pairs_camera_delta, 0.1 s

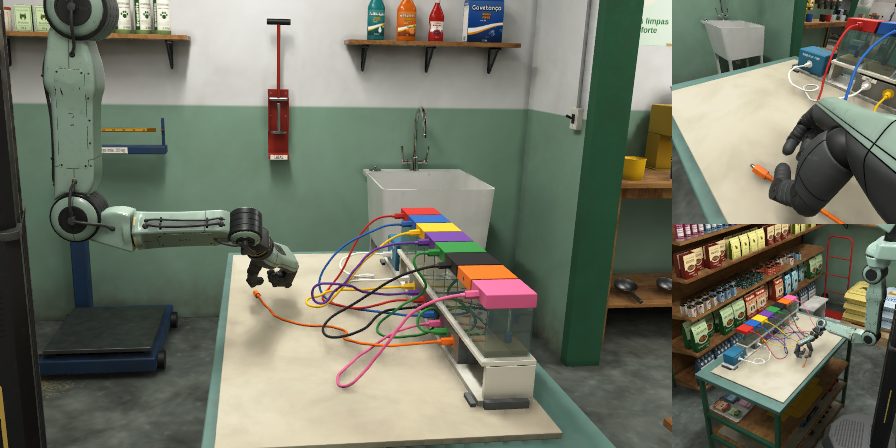R -173 147 1638, -31 73 60, 81 -13 57, 5, tips 22 39 129, 24 74 131, 8 52 89, -13 48 80. Base. Camera 595, 2 -97 -24

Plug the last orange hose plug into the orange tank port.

position x=-5 y=+2 z=+2 grip=+2 thumb thumb_x=+0 thumb_y=-2 thumb_z=+0 index index_x=+0 index_y=+2 index_z=+0 middle middle_x=+0 middle_y=+0 middle_z=+0 ring ring_x=+0 ring_y=+0 ring_z=+0 | base forward=+0 left=+0 turn_left=+0.0
